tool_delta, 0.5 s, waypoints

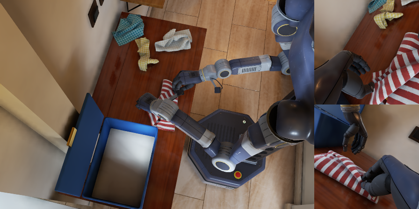R 115 1192 549, -50 84 -22, -86 -51 0, 0, tips 14 39 124, 21 50 126, 3 49 125, -13 47 121, -28 49 110. L -7 1175 460, 1 100 0, 69 -1 -73, 29, tips 15 -25 123, 21 -69 125, 4 -70 125, -13 -72 121, -27 -74 109. Base. Camera 1233, 2 93 37, 100 -2 0

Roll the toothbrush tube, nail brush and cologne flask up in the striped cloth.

R500500500t505531485i498481491m501491495r500500500l500500500 L502497502497501496504t499503500i500498501m500498501r500500500l500500500 B500500500
